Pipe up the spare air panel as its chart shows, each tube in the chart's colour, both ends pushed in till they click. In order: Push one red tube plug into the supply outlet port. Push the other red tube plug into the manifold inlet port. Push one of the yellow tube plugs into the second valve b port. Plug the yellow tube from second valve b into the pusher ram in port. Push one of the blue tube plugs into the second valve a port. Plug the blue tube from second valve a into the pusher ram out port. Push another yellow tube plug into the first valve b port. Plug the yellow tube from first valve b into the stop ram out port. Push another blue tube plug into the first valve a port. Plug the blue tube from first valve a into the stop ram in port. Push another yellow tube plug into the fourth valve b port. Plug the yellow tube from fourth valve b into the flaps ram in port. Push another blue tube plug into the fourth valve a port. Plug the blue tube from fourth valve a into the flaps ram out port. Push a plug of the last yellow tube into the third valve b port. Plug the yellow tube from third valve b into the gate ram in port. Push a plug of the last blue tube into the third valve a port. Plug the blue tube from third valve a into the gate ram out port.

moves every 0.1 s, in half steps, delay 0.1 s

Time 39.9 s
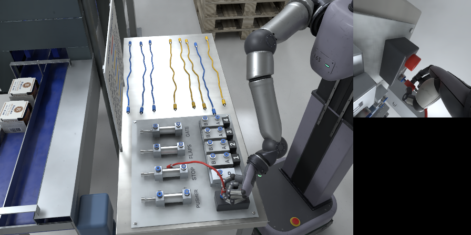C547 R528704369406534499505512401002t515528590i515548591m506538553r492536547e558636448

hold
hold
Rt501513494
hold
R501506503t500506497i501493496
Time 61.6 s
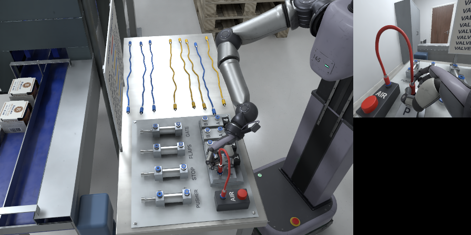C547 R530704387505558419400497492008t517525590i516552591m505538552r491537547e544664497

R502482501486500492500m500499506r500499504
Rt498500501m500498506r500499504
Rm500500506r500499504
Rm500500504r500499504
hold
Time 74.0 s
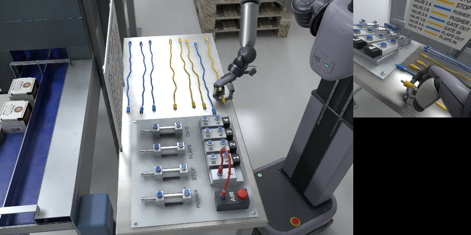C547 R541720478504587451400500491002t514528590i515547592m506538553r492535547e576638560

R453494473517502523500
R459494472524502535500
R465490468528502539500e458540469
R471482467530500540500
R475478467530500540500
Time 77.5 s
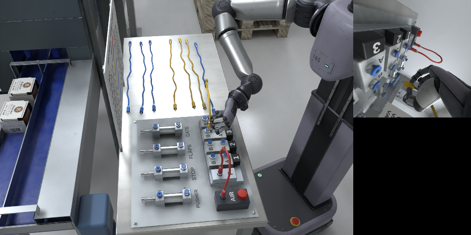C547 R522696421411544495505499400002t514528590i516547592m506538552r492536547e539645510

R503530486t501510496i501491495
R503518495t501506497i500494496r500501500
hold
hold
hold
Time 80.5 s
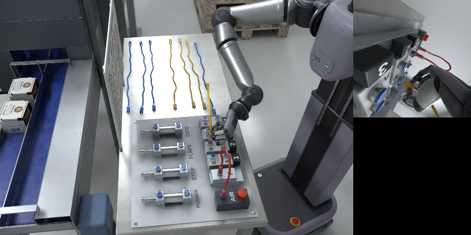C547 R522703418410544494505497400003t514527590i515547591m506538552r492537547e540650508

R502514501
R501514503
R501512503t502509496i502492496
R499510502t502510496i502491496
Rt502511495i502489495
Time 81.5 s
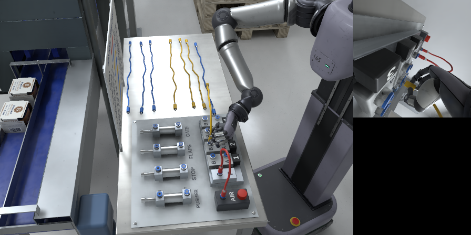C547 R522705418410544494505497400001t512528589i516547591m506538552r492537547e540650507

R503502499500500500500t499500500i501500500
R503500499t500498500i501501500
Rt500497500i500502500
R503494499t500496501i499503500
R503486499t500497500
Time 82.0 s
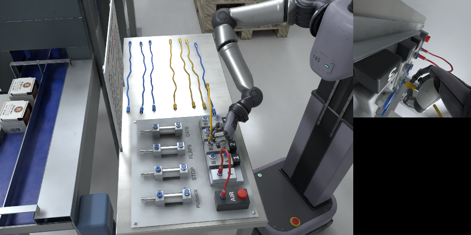C547 R523705418410544494505497400006t512525590i516550592m506538552r492537547e540651507

R503480502i500504500m500500501r500500501
R502476504t502501500i500503500m500499505r500499504e500492512
R502480504i499502500r500499504
Rm500500505r500499504
Rt501500500m500500505r500499504
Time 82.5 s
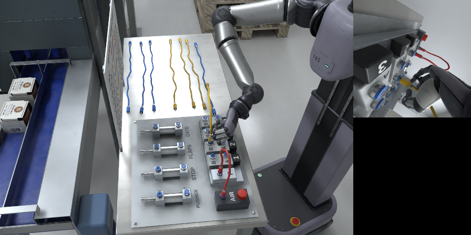C547 R523701419410544494505497400008t513524590i515554592m506537557r492536551e540649509

Rm500500505r500499504
Rr500499503
Rr500499502
Rt501504500i501496500
R502498497i501495500
R500498496503500499500i500495500
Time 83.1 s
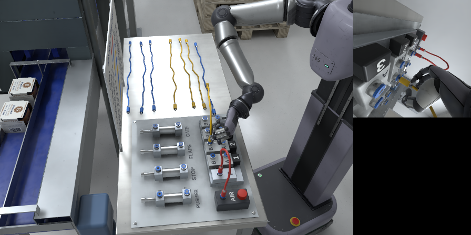C547 R523701419410544494505497400006t514526590i515552592m506537562r492534555e540649509

R499498495t500502500i500495500
Ri500495500
Rt500502501i501495500
Rt500499500i500499499
Rt501504498i501496497m500500499r500500499
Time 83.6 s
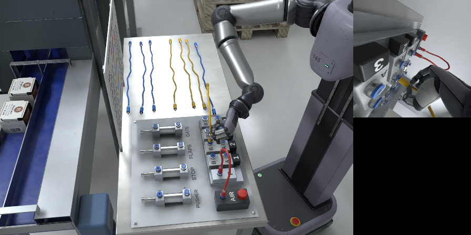C547 R523701418410544494505498400001t515528591i516546593m506537562r492534555e540648508

Rt501507496i502493495m500500497r500500497
Rt501508495
Rt500509496i501491495m500500497
R503504499t500509496m500500497r500500498
R503506499t500507497i500492496r500500498
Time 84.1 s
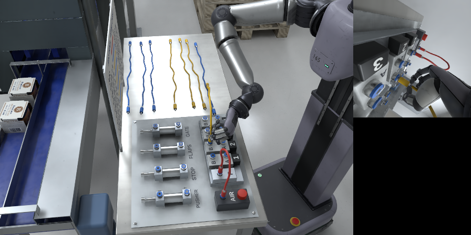C547 R522701418410544494505498400000t515529590i516546592m506537559r492534552e540648508

R502510501t501508497m500500497r500500498
R502514501t501509496i502491495r500500498
R502518501500500500500m500500498r500500498
R502522504i502490495m500500498r500501498
R502524504
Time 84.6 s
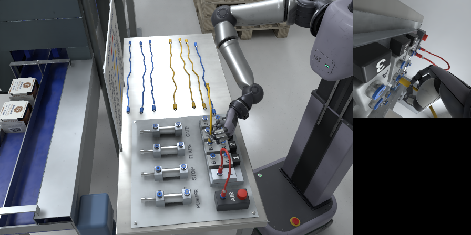C547 R522702418410543494505497400000t513529590i516546592m506537555r492534549e540649508

R502526504
R501520503m500501499r500501499
hold
hold
hold
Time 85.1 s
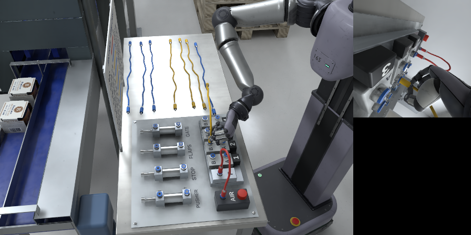C547 R523703418410543494505497400000t513529590i515546592m506538553r492536547e540650508

hold
hold
hold
R502508501
R503498499
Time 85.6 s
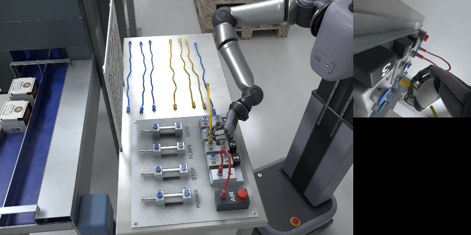C547 R523703418410543494505497400000t512529590i515546592m506538553r492536547e540650508

R503494499
R503492499
R503492499
Rt502508496i502491495r500501499
Rt501506498i501494497m500500499
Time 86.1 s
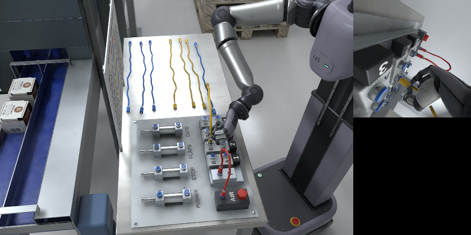C547 R522702418410544494505498400000t514529590i516546592m506538553r492536547e540649508

R503494499t501505498m499500500
Rm500500501r500500501
hold
Rr500499501
hold
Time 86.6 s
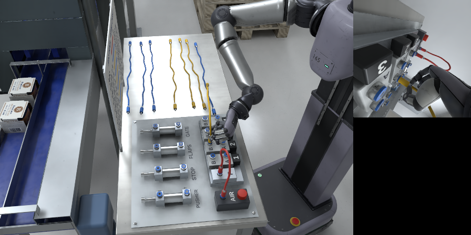C547 R522702418410544494505498400001t515529591i515546592m506538554r492536547e540649508

R503494499
hold
Rt500506497m500500499
hold
Rr500501499
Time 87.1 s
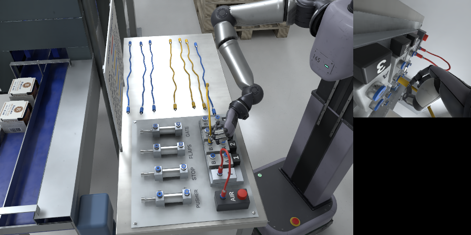C547 R522702418410544494505498400000t515529591i516545592m506538553r492536548e540648508

Rt500507497i502493496
hold
Rt500506498i501495497m500500501r500500501
R504500500t499500499i499501498m500499504r500498504
R504502500t498495500i497509499m500499507r500497507
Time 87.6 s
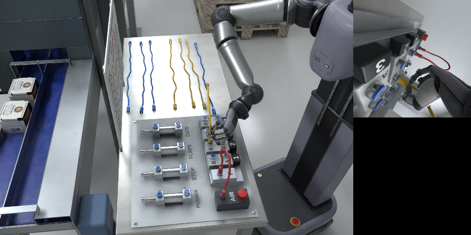C547 R522702418410544494505498400001t516529591i517546593m506537554r492536548e540648508

Rt498492501i498512499m499501506r500499506e502508504
Rt499492501i498511500m499500505r500499505
R505502499t500496500i499505500m500500504
R514494499t500499499
R528480500
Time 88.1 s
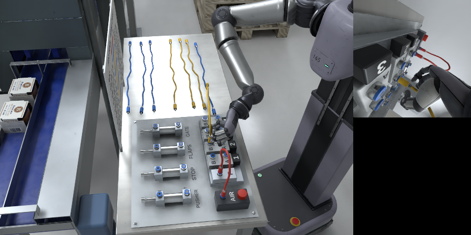C547 R523702418410544494505498400014t514521591i514558592m505537562r492534555e540649508

R534462497498504499500
R529446489496508495500
R511436481492516491500
R488430472486526485500e494484471
R468432468481534480500e495488465
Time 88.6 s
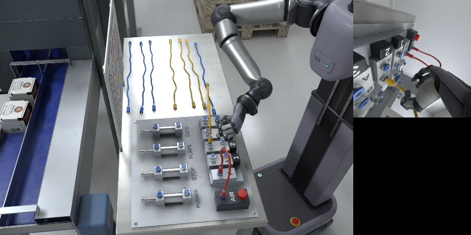C547 R527692416412548499498494400014t514521591i514558592m505537563r492534555e539646505

R454436464480538479500e495492465
R443440470478540478500
R439444481478540478500
R439452502478540478500
R444462525480538479500
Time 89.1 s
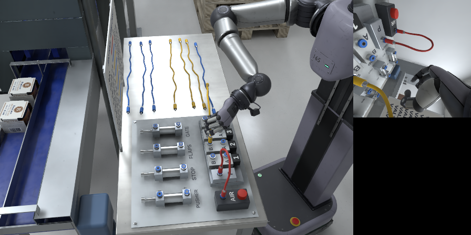C547 R516681412422562514469482407014t514521591i514558592m505537563r492534555e538644500

R453474549480538479500
R462486566477538480500e505502544
R472496576477540480500e508512555
R481504581478540478500
R487510583478540478500
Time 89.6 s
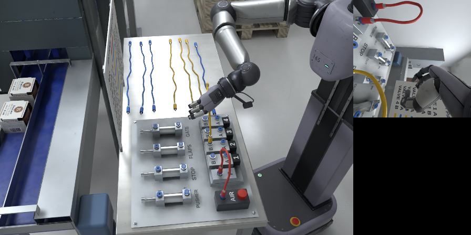C547 R508679424438575522443475422014t514521591i514558592m505537563r492534555e539644508

R492512583478540478500
R494514582478540478500
R494516582478540478500e518508557
R496516583479540476500e521508556
R496516583479540476500e523506560
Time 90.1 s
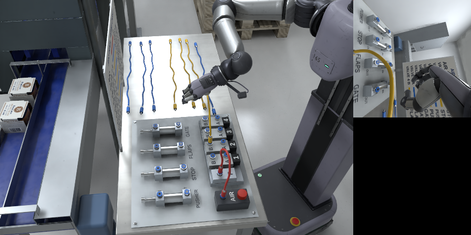C547 R507682441457587524420476445014t514521591i514558592m505537563r492534555e542645520

R496516583479540476500e526504559
R498516584478542478500
R501516583478540478500
R502516584480540479500
R503516583478540478500
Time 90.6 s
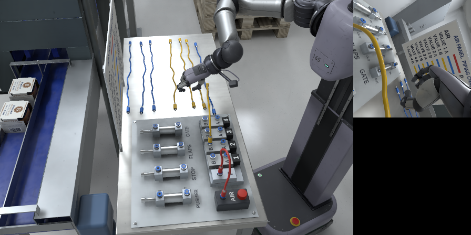C547 R507686458478596519405484473014t514521591i514558592m505537563r492534555e548645532

R507518585479540476500
R510518584479540476500
R514516584479540476500
R523518592483534481500
R540522606488522489500
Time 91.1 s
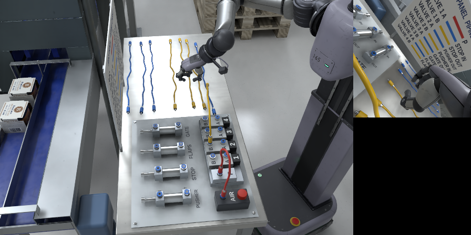C547 R509690475498600508400497501014t514521591i514558592m505537563r492534555e556642545

R562524614
R582526614
R591528603
R588534587
R570542568
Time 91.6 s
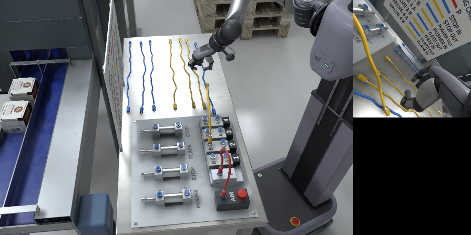C547 R524696497500600505400499506014t514521591i514558592m505537563r492534555e578633561

R546550545
R526546524501500498500
R511532509
hold
hold
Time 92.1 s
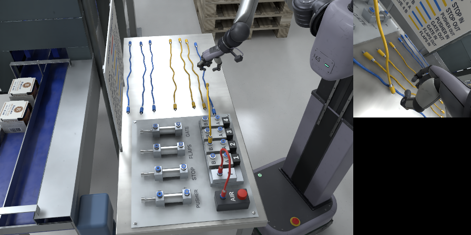C547 R530703503500600505400500506014t514521591i514558592m505537563r492534555e584631563

R501500498
hold
hold
hold
R498500499
R497502498
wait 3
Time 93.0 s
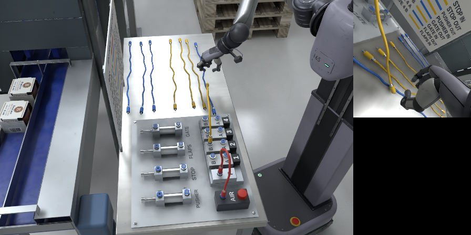C547 R529704504500600506400500506014t514521591i514558592m505537563r492534555e583631563

hold
R500498500
R498498503 B500503500
R497498510 B500506500
R494498515e511488502 B500509500
R492498518e512486503 B500511500
R489500528e518480505 B500513500
